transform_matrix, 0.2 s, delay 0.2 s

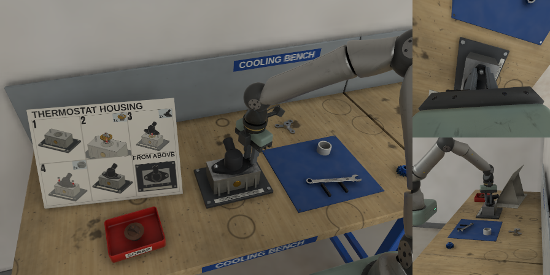R 514 163 950, 0 1 -100, -94 -35 -1, 19. Camera -142 477 1657, 73 -19 -66, -26 -96 -1
matrix: 0.347 -0.938 0.004 0.514 -0.938 -0.347 0.007 0.163 -0.005 -0.006 -1.000 0.950; gripper: 0.019

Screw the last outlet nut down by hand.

matrix: 0.877 -0.481 -0.002 0.514 -0.481 -0.877 0.007 0.163 -0.005 -0.005 -1.000 0.950
